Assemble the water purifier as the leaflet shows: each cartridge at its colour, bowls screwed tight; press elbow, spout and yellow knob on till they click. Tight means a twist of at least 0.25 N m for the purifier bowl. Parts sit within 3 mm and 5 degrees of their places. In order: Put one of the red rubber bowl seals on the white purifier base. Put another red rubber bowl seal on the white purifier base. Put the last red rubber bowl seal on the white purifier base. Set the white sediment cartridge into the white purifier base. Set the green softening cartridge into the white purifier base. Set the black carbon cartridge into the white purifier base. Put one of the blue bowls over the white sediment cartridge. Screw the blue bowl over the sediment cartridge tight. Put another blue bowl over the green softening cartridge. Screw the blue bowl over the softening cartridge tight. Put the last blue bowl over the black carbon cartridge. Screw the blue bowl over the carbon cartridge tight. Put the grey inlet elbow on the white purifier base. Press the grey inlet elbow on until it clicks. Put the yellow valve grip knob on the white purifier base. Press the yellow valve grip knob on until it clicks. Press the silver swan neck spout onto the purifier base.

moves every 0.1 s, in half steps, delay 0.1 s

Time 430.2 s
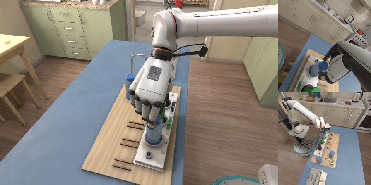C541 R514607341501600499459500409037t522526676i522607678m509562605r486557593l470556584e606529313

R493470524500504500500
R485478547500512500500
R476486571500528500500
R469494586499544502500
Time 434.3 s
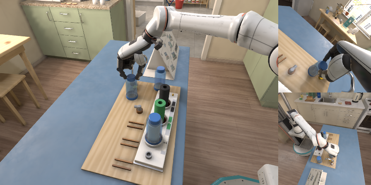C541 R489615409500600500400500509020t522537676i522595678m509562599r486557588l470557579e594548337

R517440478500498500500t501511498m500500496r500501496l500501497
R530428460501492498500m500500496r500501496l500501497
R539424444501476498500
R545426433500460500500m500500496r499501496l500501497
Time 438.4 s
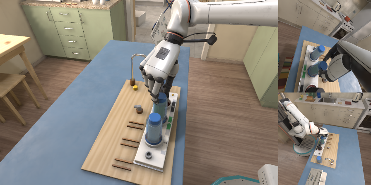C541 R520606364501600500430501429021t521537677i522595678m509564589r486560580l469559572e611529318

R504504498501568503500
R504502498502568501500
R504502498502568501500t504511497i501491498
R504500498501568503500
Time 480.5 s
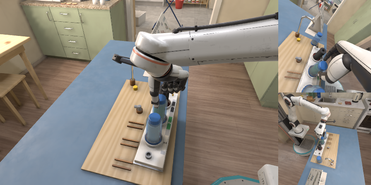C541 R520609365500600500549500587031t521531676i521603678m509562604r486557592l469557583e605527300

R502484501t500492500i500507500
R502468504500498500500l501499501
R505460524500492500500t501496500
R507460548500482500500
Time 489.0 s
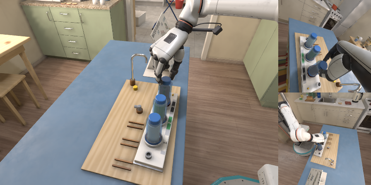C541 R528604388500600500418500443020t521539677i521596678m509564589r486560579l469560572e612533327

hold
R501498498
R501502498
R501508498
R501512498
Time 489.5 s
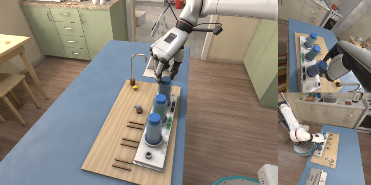C541 R527605388500600500418500443020t521539677i521596678m509564589r486560579l469560572e612533327

R501514498500506500500
R501510498500530500500
R502506497499554502500
R504504498501566503500
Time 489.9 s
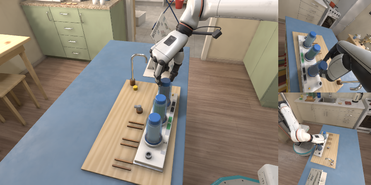C541 R527607388501600500410500456020t520538677i521595677m509564589r486560579l469560572e616529322

R503502499502570501500
R501502498502568501500
R502500497502570501500
R504500498503570502500
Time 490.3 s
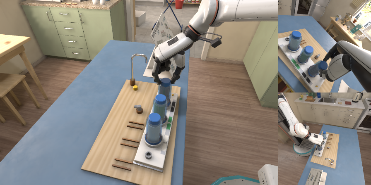C541 R527607388501600499400501506020t520539677i521596677m509564589r486560579l469560572e623523309

R504500498503568502500
R501500498503566502500
R501502498502562501500
R501500498503560499500
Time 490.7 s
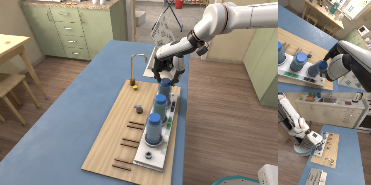C541 R527607388500600499416500554020t520539676i521597678m509564589r486560579l469560572e628521301

R501500498503558499500
R501502498503562499500
R501502498501566498500
R501502498501568498500
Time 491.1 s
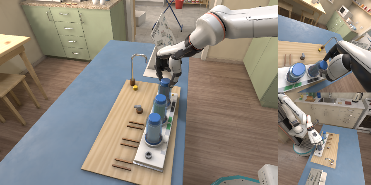C541 R527607388499600499449500586020t520539676i521597678m509564589r486560579l469560572e627520298

R503502499501568498500
R503502499502568497500
R502502501500570496500
R502504501499568497500
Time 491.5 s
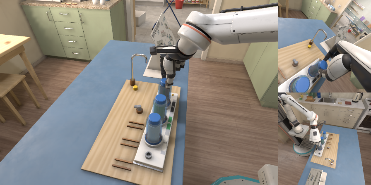C541 R527607388499600500499500600020t521539677i521597678m509564589r486560579l469560572e619523302

R503504499499568497500
R503502499499568497500
R503504499499568497500
R503504499499568497500
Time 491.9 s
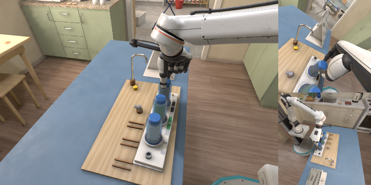C541 R527607388498600500548501588020t521539677i521596678m509564589r486560579l469560572e605528308

R503502499498568496500
R503504499498568496500
R504504500498566499500
R504504500498564499500
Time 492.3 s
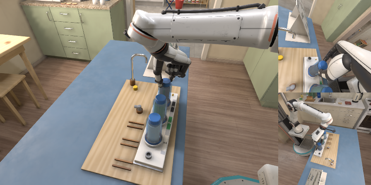C541 R527607388499600501585500552020t521539677i521596677m509564589r486560579l469560572e592538316

R503506499497552498500
R501506498497526498500
hold
hold
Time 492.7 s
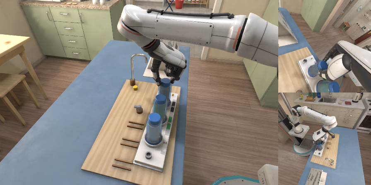C541 R527607388499600501597500525020t521538677i521595677m509564589r486560579l469560572e586545321

R501498498500504500500t501509498i501493499
R501500498500506500500t500504499i500497499
R500502500498502499500t500499500i500500499
R500500500498492499500t500498500i500501500
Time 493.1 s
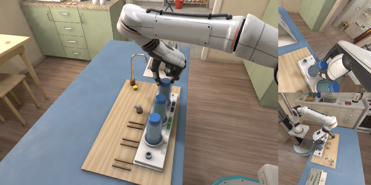C541 R527607388500600500597500523021t521538677i521596677m509564589r486560579l469560572e585546322

R503500499500468500500t500498500i500501500
R503498499502446501500t500497500i500502500
R501498498502436501500t500494500i500505500m500499502r500499501l500499501
R501498498502432501500t500493500i500505501m500499508r500500505l501498505
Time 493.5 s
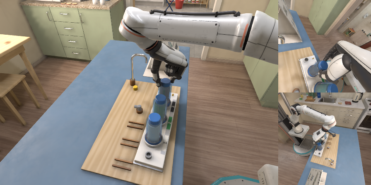C541 R527607389500600499587500550026t521534677i521599677m509564589r486560579l469560572e592537316

R501496498502428501500t500496500m500497511r500498505l501498504
R501494498503422502500t500499500i500500501m500498510r500498510l501498507
R502494497502416504500i500499500m500500507r500498507l500499505
R504494498501412503500m500500503r500499506l500500504
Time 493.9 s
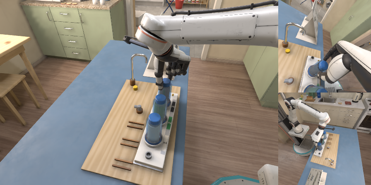C541 R527608388501600499546500589031t521529677i521603679m509561601r486557589l469556579e608527306

R503494499502408504500m500500503r500500503l501500502
R503496499502406504500r500500503l501500502
R504496498502418504500l501500502
R503494499502432504500l500499502
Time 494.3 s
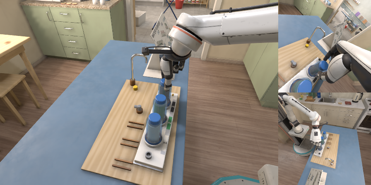C541 R527608388502600499479501598031t521530677i521603678m509561604r486557593l470556583e623521300

R502494501502440504500m499501501
R503496502500446504500
R503498502500452504500l501500501
R503496502501456503500
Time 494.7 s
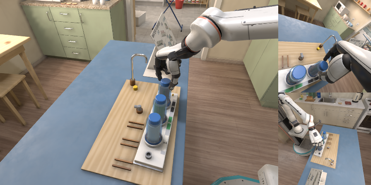C541 R527608388501600500439501579031t521530677i521603678m509562605r486557594l469555584e628521299

R502496501501456503500
R502496501499454502500
R502496501499454502500
R502498501499452502500
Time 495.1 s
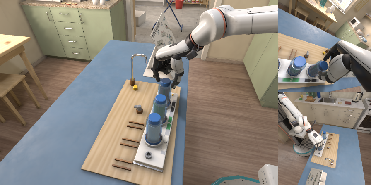C541 R527607388501600500415501553032t521530677i521603678m508562605r486557594l470556585e627521302

R502500501499450502500
R502498501499446502500
R502498501499440502500
R502498501497436501500
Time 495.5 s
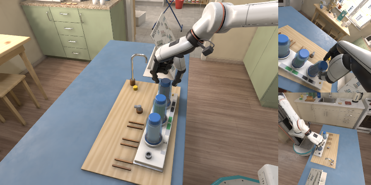C541 R527607388500600501401500516032t521530677i521603678m508562605r486557594l470556585e623523309

R500498500497430501500
R500498500498422499500
R502498501498440499500
R502500501
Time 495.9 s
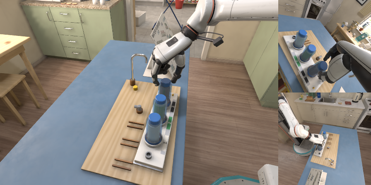C541 R527607388500600502407500463031t521530677i521603678m508562605r486557594l470556585e616529322

hold
hold
Rt500502500i500498500
Rt500505500i500494500
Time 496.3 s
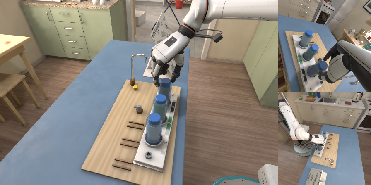C541 R527607388500600500409500459031t521530677i521603678m508562605r486557594l470556585e615530323

Rt500505500
R501498498500498500500t500505500i500494500
Rt500504500i499494500
Rt500499500i499493500
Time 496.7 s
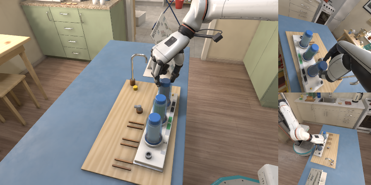C541 R527607388500600500409500458023t521535677i521597679m508562605r486557594l470556585e615530323

Rt500504499i500495499r500500499l500500499
Rt501507499i501494498m500500497r500500496l500500497
R503498499500502500500m500500495l500500496
R503498499500526500500t501509498i501492498r500500496l501501496
R503498499500560500500m500500496r500501496
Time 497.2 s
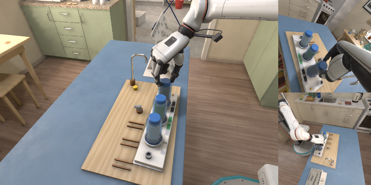C541 R527607389500600500406500465021t521536677i522595678m509562601r486557590l470556581e616529321

R503498499500576500500m500500496l500501498
R502498497501572503500t501509499r500501497
R502498497503566502500i501491498m500500497r500501497l500500498
R502498497503560502500t501511498i501490498m500501497l501501498
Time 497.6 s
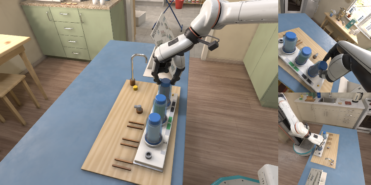C541 R527607389500600499402500519021t520536677i522595678m509562597r486558586l469557578e624523308

R502498497503554499500t502511498i501489498m500501497r500501497l501501497
R501498498503552499500t502512497i501488497m500501497
R501498498502548501500t503512497i502486497m500500497r499501497l500501498
R501498498502546501500t503514497m500500497r499501497l500501498
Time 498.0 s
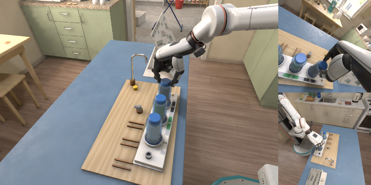C541 R527607389500600499417500555021t520537676i522595678m509563592r486559583l470558575e628521301

R501498498503546499500
R500498496501546498500m500501498r500502498l500500498
R499498497501546498500
R499498497501550498500
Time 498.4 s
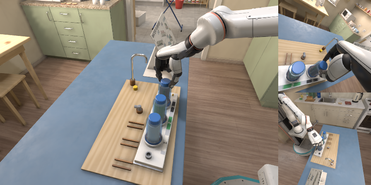C541 R527607389499600499441500581021t520537676i522595678m509564590r486561580l469559573e628520299

R499498497501554498500
R499498497501556498500
R499498497501566498500
R498498499499580497500
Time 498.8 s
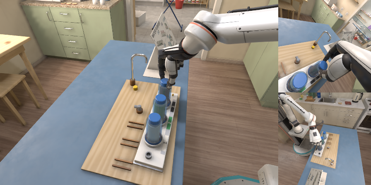C541 R527607389499600500482500598021t520537676i522595678m509564589r486561580l469559572e623521300

R498498499499588497500
R498498499499590497500
R498498499499588497500
R498498499498584496500
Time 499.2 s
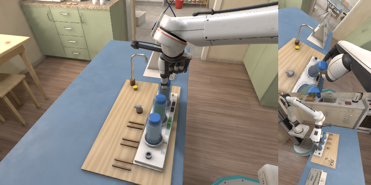C541 R527607389499600501547500588021t520537677i522595678m509564589r486561580l469559572e607527307

R498498499497578498500t505513497i501486496
R498498499497572498500
R500496500498568499500
R500496500498566499500
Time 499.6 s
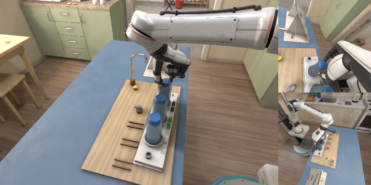C541 R527607388500600501587500549021t521537676i521595678m509564589r486561580l469559572e592538316

R500496500497554501500
R500496500497530501500
R500496500
hold
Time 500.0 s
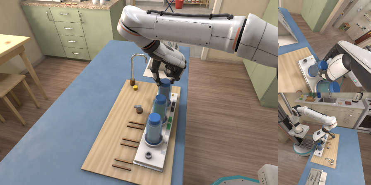C541 R527608388500600501597500526021t521538676i521595678m509564589r486561580l469559572e586545321

hold
R501498498
hold
hold
hold
R503498499500500500500t502513498
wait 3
R500498500500504500500t501510498i502489498
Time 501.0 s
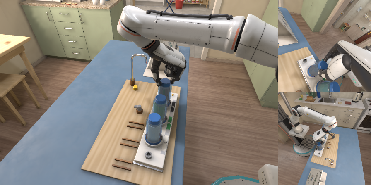C541 R527608388500600500596500526021t522538677i521595678m509564589r486561580l469559572e586545321

R500496500500508500500t500504499i500496499
R500496500500502500500t500499500i499500500
R500496500500490500500t501498500i500501500
R503496499500468500500t501498500i500501500
